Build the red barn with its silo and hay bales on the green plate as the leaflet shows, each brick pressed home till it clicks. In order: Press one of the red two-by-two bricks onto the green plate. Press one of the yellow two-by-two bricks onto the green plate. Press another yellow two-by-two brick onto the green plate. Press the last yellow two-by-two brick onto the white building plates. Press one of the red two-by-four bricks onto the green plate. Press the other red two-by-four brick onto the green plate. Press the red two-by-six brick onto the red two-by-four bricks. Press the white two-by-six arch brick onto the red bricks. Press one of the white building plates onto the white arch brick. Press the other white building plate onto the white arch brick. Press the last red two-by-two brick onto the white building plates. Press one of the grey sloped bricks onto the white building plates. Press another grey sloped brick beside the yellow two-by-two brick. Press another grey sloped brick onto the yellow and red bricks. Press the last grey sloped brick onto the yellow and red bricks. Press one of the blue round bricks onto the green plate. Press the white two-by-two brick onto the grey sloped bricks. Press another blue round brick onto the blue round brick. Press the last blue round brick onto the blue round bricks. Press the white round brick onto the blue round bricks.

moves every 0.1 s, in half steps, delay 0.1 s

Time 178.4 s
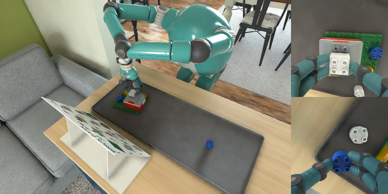C546 R461679466500600500508500400022t500482645i512521647m488521646e441610539 L471663420503600497410504542032t500524644i512476646m488476646e543605408

R475488407497538499500 L526466479501496502500
R468490386496548500500 L548484463500494500500
R468492379494550502500e548510400 L574498444500490500500e575490461
R472496388494548502500e555512406 L593500432502486499500i500499500
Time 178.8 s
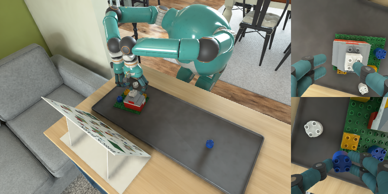C546 R456676445501600498478499403021t500482645i512521647m488521646e446611524 L478657414502600497408503539043t500530645i512471646m488471646e549602405

R479502418494536502500 L600500427502486499500
R486512450497522503500 L602502426500486500500
R490510476499510503500 L602504426500486500500
R497504493 L602506426502486499500
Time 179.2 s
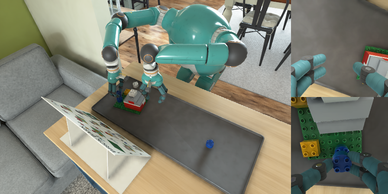C546 R452677430499600497456496410021t500482645i512521647m488521646e455614508 L499657398501600498404502529044t500531645i512470646m488470646e571602396

R500500500498500501500 L603510423502486499500
L601516424500486500500e597514495
L602526426500486500500e593514501
L602536426500486500500
